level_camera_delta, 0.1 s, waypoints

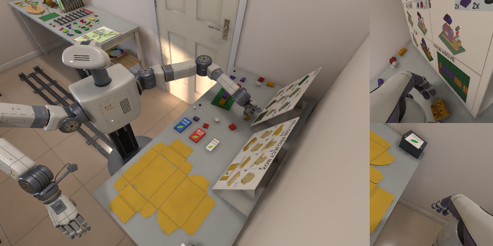R -420 800 190, 0 100 0, 66 0 -75, 96, tips 15 -12 123, 21 106 124, 4 106 125, -13 107 122, -28 104 102. L 362 890 778, 0 100 0, -77 0 -64, 47, tips 15 -16 124, 23 -77 126, 6 -78 125, -10 -40 66, -22 -39 60. Base. Camera 930, -2 78 63, 100 2 0

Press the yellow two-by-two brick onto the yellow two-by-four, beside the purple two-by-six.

R500500500 L500511501500501500492t500495500i500505500m500504500r500500500l500500500 B500500500
